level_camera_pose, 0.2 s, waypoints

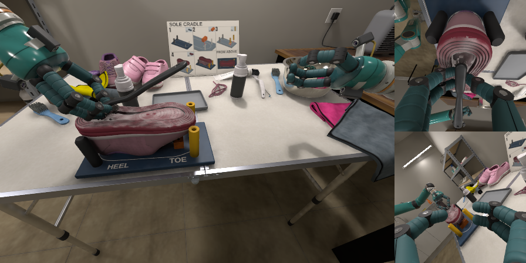R 204 111 336, -96 -4 28, 19 64 74, 37, tips 0 -28 130, 12 26 131, -12 26 131. L -184 160 257, 59 81 2, -8 3 100, 10, tips 0 14 145, 12 -13 146, -12 -13 146. Base. Head -6 41. Camera 294, 0 66 75, 100 0 0
R551528334404496528519564574037t500500500i500500500m500500500 L454540314559581502492503600010t500500500i500500500m500500500 B500500500 E500500

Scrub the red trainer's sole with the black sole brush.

L451541315559581502492504600000t500479490i500516494m500518491
